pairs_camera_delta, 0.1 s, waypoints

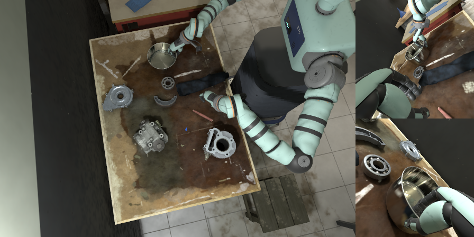R -11 -327 1220, -1 26 96, -98 21 -7, 0, tips 13 34 104, 17 44 106, 3 46 105. L 134 -71 1026, 0 26 97, 74 66 -17, 25, tips 13 -21 104, 18 -59 105, 3 -58 105. Base. Camera 1145, 1 -26 -97

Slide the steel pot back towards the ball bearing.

R: position x=+0 y=+0 z=+0 rotation rx=+0.0 ry=+0.1 rz=+0.0 thumb thumb_x=+2 thumb_y=+20 thumb_z=-9 index index_x=-1 index_y=-14 index_z=-7 middle middle_x=+1 middle_y=-6 middle_z=-3 | L: position x=-1 y=+1 z=+0 grip=+1 thumb thumb_x=+0 thumb_y=+0 thumb_z=+0 index index_x=+0 index_y=+0 index_z=+0 middle middle_x=+0 middle_y=+0 middle_z=+0 | base forward=+0 left=-1 turn_left=+0.0
